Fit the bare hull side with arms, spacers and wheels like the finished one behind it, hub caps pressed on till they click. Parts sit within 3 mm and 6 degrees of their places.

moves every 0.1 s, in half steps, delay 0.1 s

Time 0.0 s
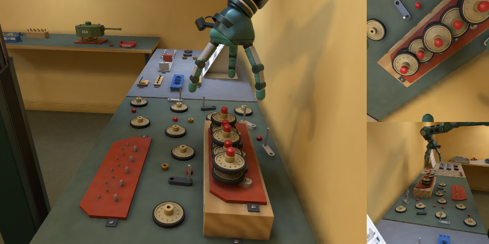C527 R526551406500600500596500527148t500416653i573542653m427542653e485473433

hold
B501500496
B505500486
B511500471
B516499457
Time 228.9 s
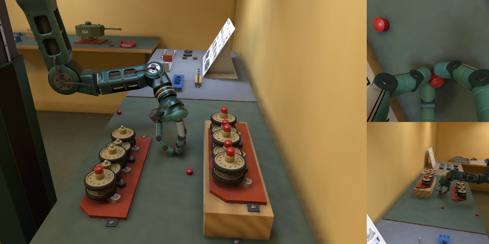C527 R497616436514596476450528582010t500495651i515509652m486508652e415567458

R502502494530500517500i492497496m508496496
R504502495529500519500i492497496m508496496
R503504497529500519500i492497497m508496496
R503502497530500517500i492497497m508496496
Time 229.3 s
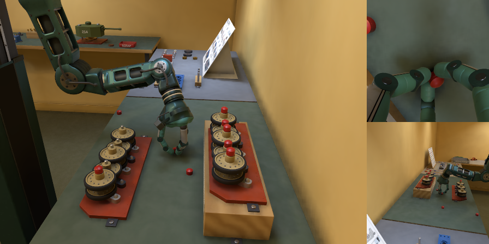C527 R498617436501600499448501585010t500495651i515509652m486508652e424565455

R501498496530500517500t500501499i492497497m508496496
R502496494529500519500i491497496m508496496
R502496494527500519500i491497496m508496496
R503498497528500517500i491497496m508496496
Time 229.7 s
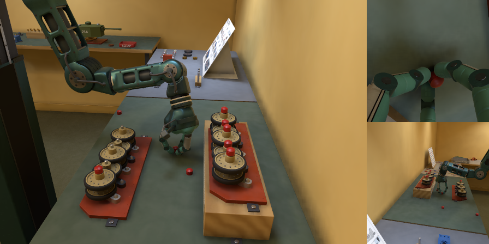C527 R498616436487597521449475582010t500495651i516509652m486508652e433561450

R503502497528500517500t500501500i493498498m506497498
R501502498517500511500i498499499m502499499
Rt500499500i501500500m499500500
Ri501501500
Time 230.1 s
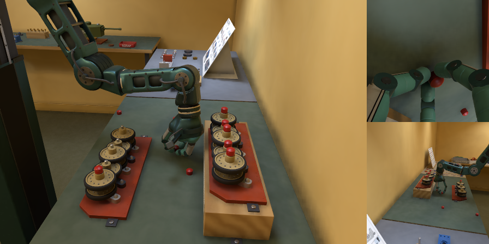C527 R498616436477590537453457577011t500495652i516509652m485509653e439558446

Rt500498500i501501500m499501500
Rt500497500i502501500m498501500
Rt500492500i505503499m495503499
Rt500483501i509505500m491505500
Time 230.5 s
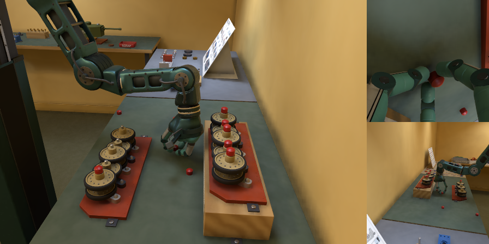C527 R498616436478591536452457577016t500492651i518511653m483510653e439558446

Rt500485501i507504500m493504500
Ri503502500m497502500
R500498500t500495500i499499500m501499500
R500490500t500496501i497498500
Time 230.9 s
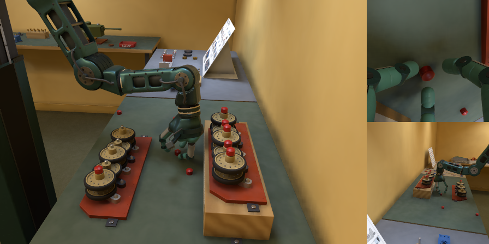C527 R498616436478591536452458577036t500477652i525515652m476514652e439558446

R501482498498500499500
R500482500489500494500
R499484504481500489500t500501500
R499486504476500485500t500501500
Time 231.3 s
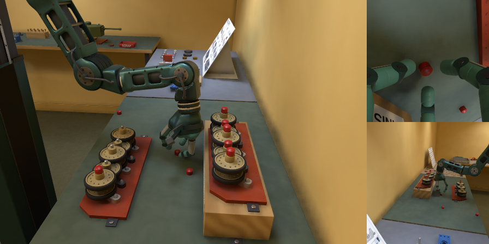C527 R498613436481593531451463579035t500474653i522513652m478513652e436560448

R497486503476500485500
R497486503476500485500
R499488502476500485500
R499488502478500485500
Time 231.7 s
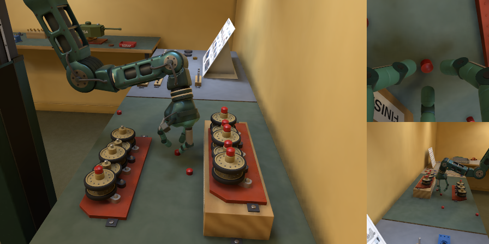C527 R498610436492599513448485584034t500475653i522513652m478513652e428563453

R499488502479500488500
R499494502486500493500
hold
R500500500
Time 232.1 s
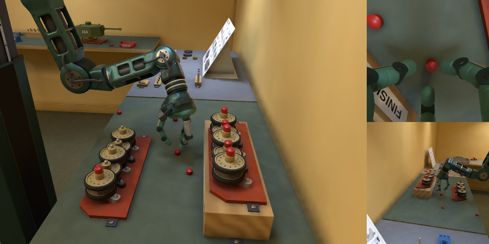C527 R498608436500600500448500585034t500475653i522513652m478513652e424565455

hold
hold
hold
hold
R502502501
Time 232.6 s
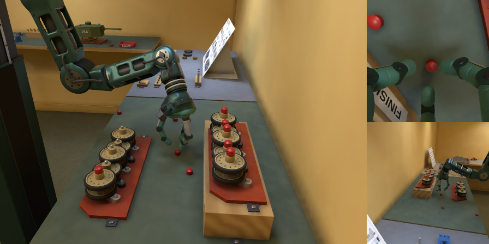C527 R498608436500600500448500585034t500475653i522513652m478513652e424565455

hold
hold
hold
R498502506500502500500t500502500i499500500m501499500
R497506509t500505498i495497498m505497498
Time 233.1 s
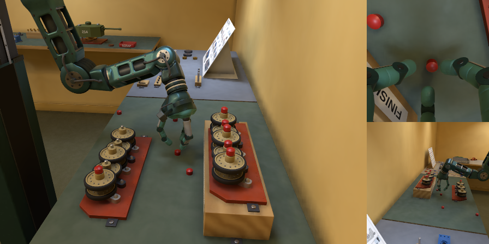C527 R498608436500600500448500585034t500475653i522513652m478513652e425565455

R496512511500502500500t500502500i499499500m502499500
R498514510t500502499i498499499m502499499
R500508506498502499500t500504498i495497498m505497498
Rt500499501i500500501m499500501
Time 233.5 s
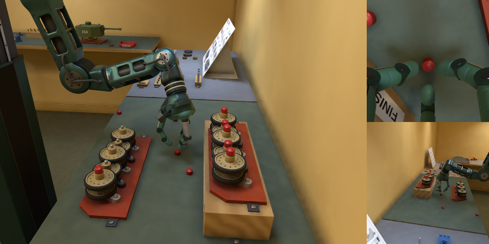C527 R498611438500600500449500586028t500478652i519511651m481511651e424565456

hold
hold
R500512500t500499500
R500524500
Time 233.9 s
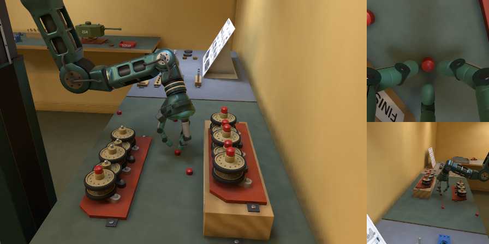C527 R498611438500600499450501586029t500477653i519511652m480511652e424565456

R500530500
R500530500t500503500i498499500m503498500
R499522502t500505500i496498500m505497500
R500512500t500505500i496498500
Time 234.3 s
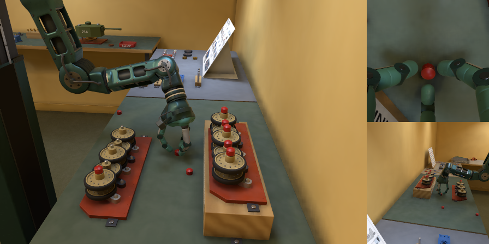C527 R498617438500600499449501586027t500478653i519511652m481511653e423565456

R500504500t500505500i496497500m505497500
Rt500505500i496497500m505497500
Rt500505500i496497500m505497500
Rt500502499i497498498m503498498
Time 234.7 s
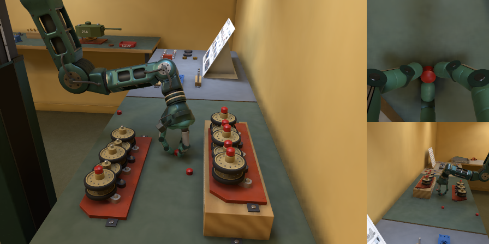C527 R498618438500600499450501586016t500484653i515509653m486508653e423565456

Rt500506497i492495495m508495495
R498500499t500510494i487493492m513492492
R495486496t500511494i486492492m514492492
R489470490
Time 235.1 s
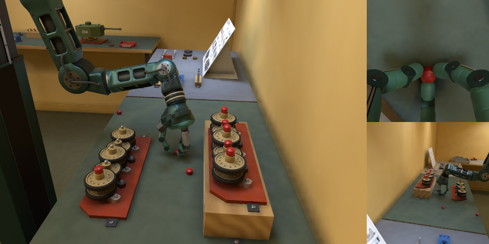C527 R497618438500600499449501586014t500485652i514508652m487508652e422565456

R470446476502502501500
R453428461
R440424450500502500500
R433432445500504500500
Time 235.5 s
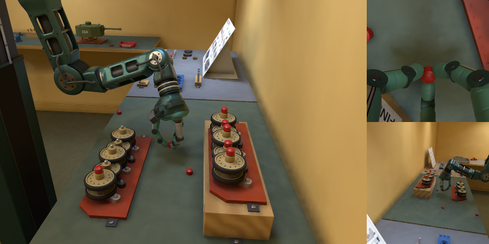C527 R490605432500600500450500587014t500485652i514508652m487507652e417566454

R424450440
R420466434499502502500
R416484433499504502500
R414496432
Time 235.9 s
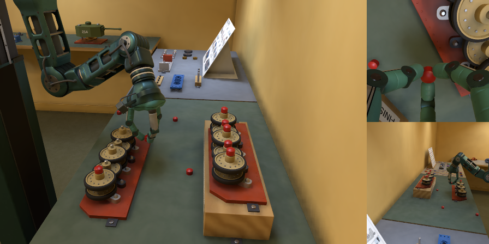C527 R473595418501600500452500588014t500485652i514508652m487507652e407568454

R418500433499504502500
R427500439
R445500454500502500500
R466500472
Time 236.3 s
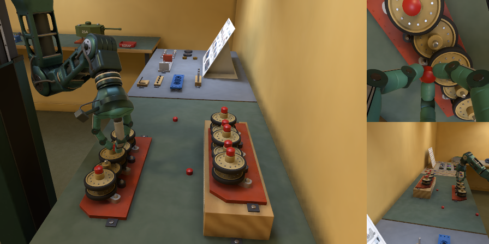C527 R455595404500600501455499589014t500485652i514508652m487507652e401568456

R485502488
hold
R500500500
hold
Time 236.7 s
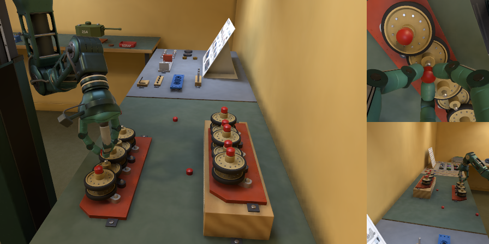C527 R452595402500600501455499589014t500485652i514508652m487507652e401568457

R500500500
R502506501
R502514501
R500518500
R500518500
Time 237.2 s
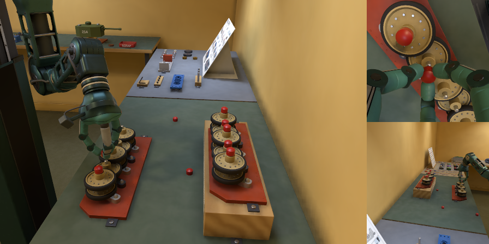C527 R453597402500600501455499589014t500485652i514508652m487507652e400568457

R500516500
R499514502
R499514502
R500512500
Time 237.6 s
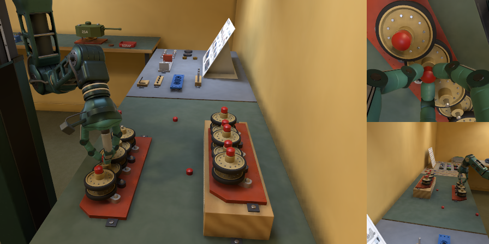C527 R452600402500600501455499589014t500485652i514508652m487507652e399568458

R500508500
hold
hold
Rt500507497i490494495m510494495
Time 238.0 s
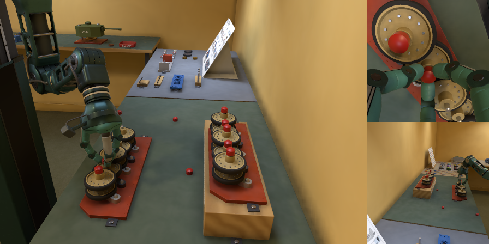C527 R452602402500600501455500589015t500484652i514508652m487508652e399568459

Rt500502499i497498498m504498498
Rt500499500i501500500m499500500
Rt500499500m499501500
Rt500499500i501501500m498501500
Rt500498500i502501500m498501500
Rt500497500i503502500m498501500
Ri502501500m498501500
Rm498501500
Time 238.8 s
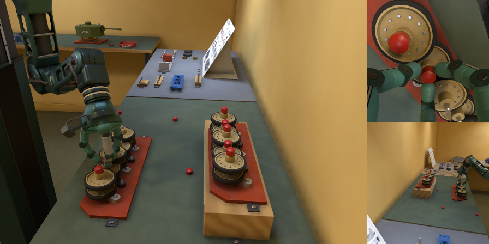C527 R452602402500600501455499589023t500480652i518510652m483510653e399568459

Rt500499500
R500498500
R500488500
R500478500t500503500i498499500m503498500
Rt500505500i496498500m505497500
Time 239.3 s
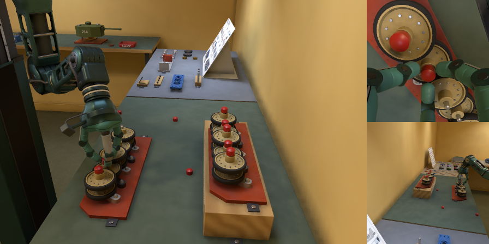C527 R452599402500600501455500589023t500480652i517510652m483510653e399568458

hold
R498502499t500505500i496498500m505497500
Rt500505500i496498500m505497500
Rt500505500i496498500m505497500
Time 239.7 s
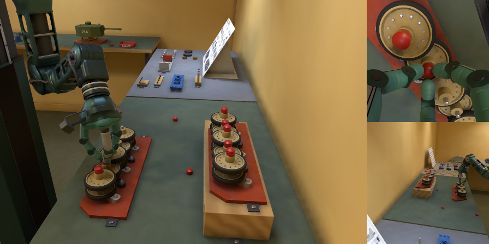C527 R452599402500600501455500589011t500487652i513507652m489507653e399568458

Rt500505500i496498500m503498500
Rt500499500i496498500m500500499
R500502500t500499500i495497500
R500508500t500505498i496498498m507496497
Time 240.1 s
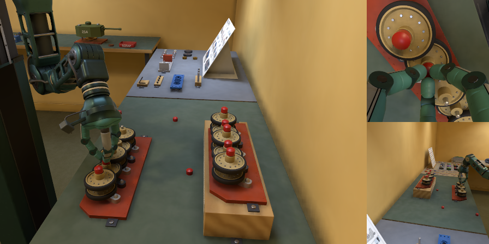C527 R452599402500600501455500589007t500488653i509505653m490506653e399568458

R500514500t500508497i494497496m510494496
R500518500m509494496
R500524500
R500530500
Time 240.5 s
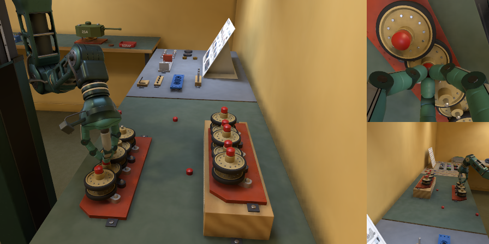C527 R452600402501600500455501589005t500490652i510506652m490506653e399568458

R500532500
R500534500
hold
hold
R500516500t500504498i495497498m507496497
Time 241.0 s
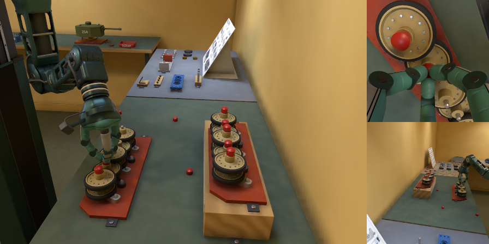C527 R452600402502600499455501589005t500490652i510506652m490506652e399568458

R500500500t500501499i498499499m502499499
R500498500t500499500i501500500m499500500
Rt500499500i501501500m499501500
Rt500498500i502501500m498501500
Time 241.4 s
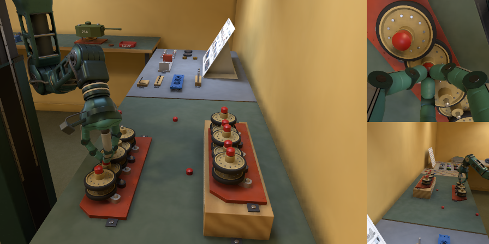C527 R452599402500600501455499589007t500489652i510506652m490506653e399568458

Rt500497500i503502500m497501500
R500510500t500493500i505503500m495503500
R501518498t500498501i498499501m503498500
R501514498t500499501m500500501
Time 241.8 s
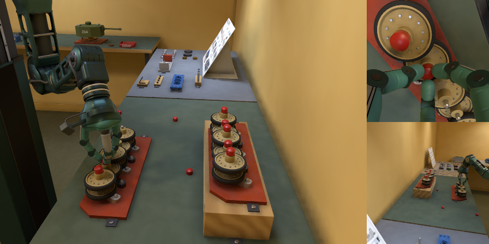C527 R452601402500600501455499589016t500483652i514508652m486508653e399568459

R500508500t500502499i498499499m503498498
R500504500t500507496i493496494m509495494
Rt500511494i488493491m514492491
Rt500508497i492495495m509494495
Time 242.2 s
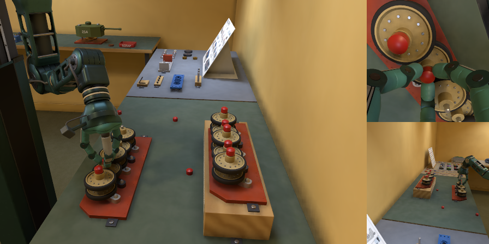C527 R452602402500600501455499589014t500484652i513508652m487508652e398568459

Rt500507497
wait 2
R500498500
R500496500
hold
R501494498
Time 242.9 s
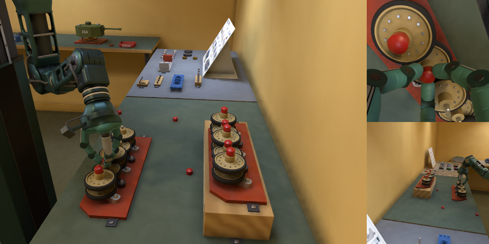C527 R452602402500600501455499589014t500484652i513508652m487508652e398568459

hold
Rt500509496i491494495m510493494
Rt500510495i490493494m511492493
Rt500511495i488492494m513492493
Rt500508496i491494495m510494495
R499502502t500503499i497498499m503498499
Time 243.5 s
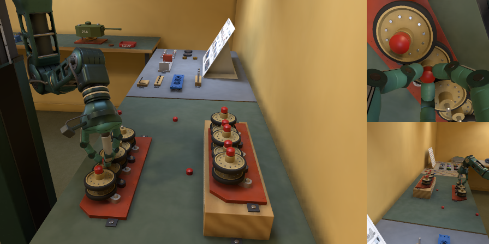C527 R452602402500600501455499589014t500484652i513508652m487508652e399568459

R499506502t500499500i501500500m499500500
Rt500499500i501501500
R500502500t500498500i501501500m499501500
Rt500498500i502501500m498501500
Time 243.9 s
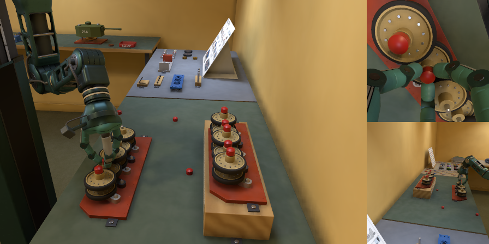C527 R452602402500600501455500589017t500483652i515508652m485508653e398568459

Rt500496500i503502500m497502500
Rt500497500
Rm497501500
Ri501501500
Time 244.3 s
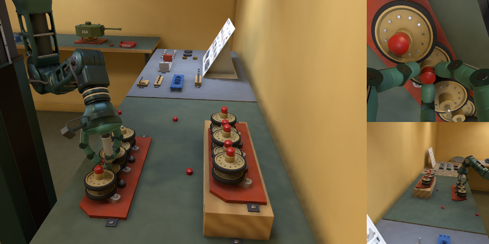C527 R452602402500600501455499589025t500479652i517510652m482510653e398568459

hold
R502494505499502502500
R509486510501504503500
R525476518503504503500
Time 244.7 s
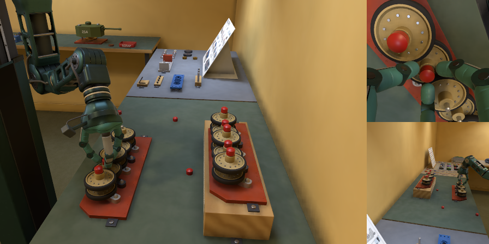C527 R453601403499600501456499590026t500479652i518510652m481511653e399568458

R542474524t500498500i502501500m498501500
R567484525500500500500
R585498523499498497500
R593510520497496497500
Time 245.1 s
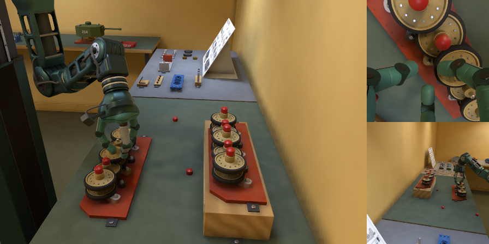C527 R467597408499600501457499590029t500477652i520511652m480512653e408567453

R594518518498496495500
R593526513
R591532513501502496500
R588536511500504494500
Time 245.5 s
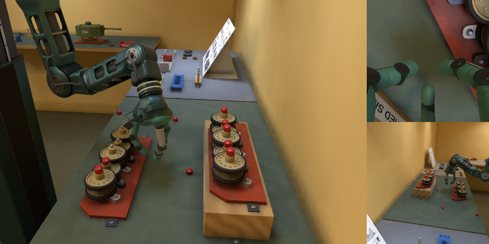C527 R488603412501600500456500590030t500477652i520511652m480512653e420565449

R584536510500504494500
R571530509500502494500
R557522508498498493500
R537514505
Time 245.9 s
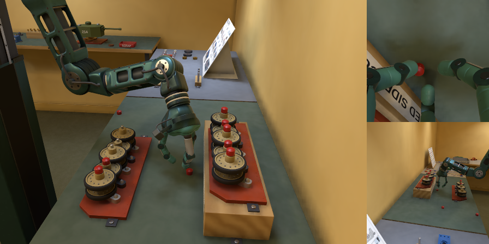C527 R504610413505600500457502590030t500477652i520512652m480512653e430562448

R520508503499498497500
R508504501
hold
hold
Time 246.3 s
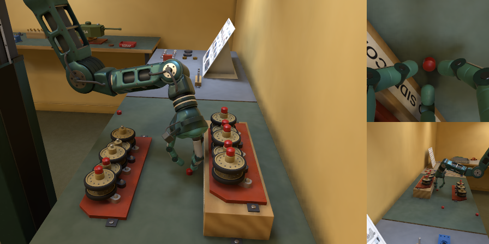C527 R506611414506600499456503590030t500477652i520512652m480512653e432562448

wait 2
R500510500
R500522500
R500528500
R500526500t500503500i498499500m503498500
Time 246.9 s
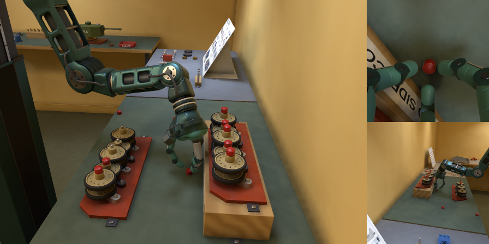C527 R506614414506600499456503590030t500477652i520512652m480512653e432562448

R500520500t500505500i496498500m505497500
R500512500t500505500
Rt500505500i496498500m505497500
Rt500505500i496498500m505497500
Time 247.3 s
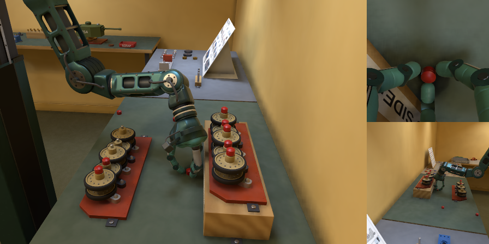C527 R506618414506600499456503590021t500482652i517510652m484509653e432562448

Rt500505500i496498500m505497500
Rt500501500i499499500m502499499
Rt500504498i494496497m507496496
Rt500508495i489494493m512493492
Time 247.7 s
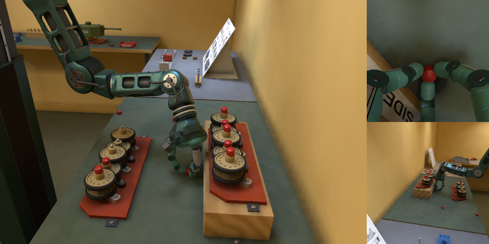C527 R506618414506600499456503590016t500484653i515509653m487508653e432562448

R500494500t500511494i486492492m514492492
R500486500
R500484500
R500486500
